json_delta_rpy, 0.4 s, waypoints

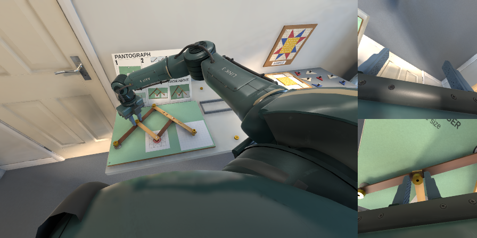R 547 -100 55, 0 0 -100, 35 -94 0, 28. L 415 379 330, 0 0 -100, 0 100 0, 110. Base. Head -35 49. Camera 94 -44 529, 54 -37 -75, -57 -82 0

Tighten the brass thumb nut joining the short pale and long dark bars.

{"right": {"position": {"x": 0.9, "y": -0.3, "z": 0.1}, "rotation": {"roll": 0.4, "pitch": 0.2, "yaw": 53.1}}, "left": {"position": {"x": -0.1, "y": -0.1, "z": -0.1}}, "base": {"forward": -0.2, "left": -0.1, "turn_left": 0.0}}
